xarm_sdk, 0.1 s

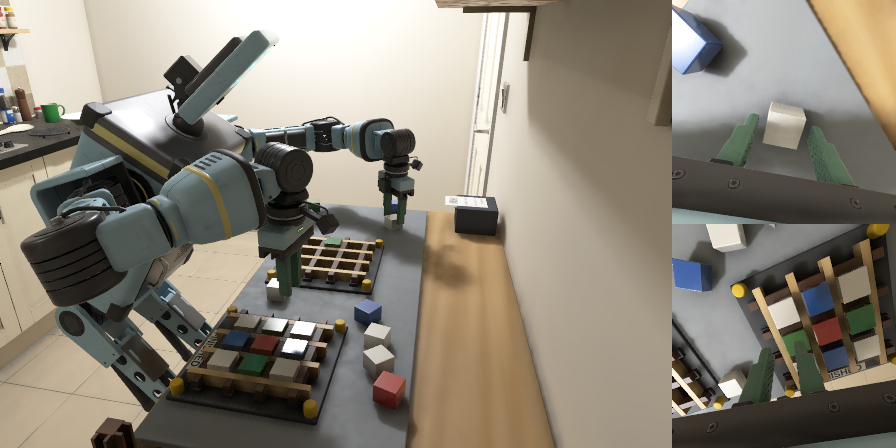R 461 -299 992, 1 0 -100, -16 -99 0, 24. L 585 258 907, 0 1 -100, 63 -77 -1, 56. Base. Camera 691 -970 1406, -20 90 -39, 98 22 0
right.set_servo_cartesian([460.7, -299.0, 992.2, -179.8, -0.4, -9.0])
right.set_gripper_position(186)
left.set_servo_cartesian([584.8, 258.2, 907.2, -179.5, -0.2, 39.2])
left.set_gripper_position(429)
base.move(0.0, 0.0, 0.0)

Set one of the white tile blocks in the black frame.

left.set_servo_cartesian([584.7, 258.3, 907.2, -179.5, -0.2, 39.2])
left.set_gripper_position(120)
base.move(-0.1, 0.0, 0.0)
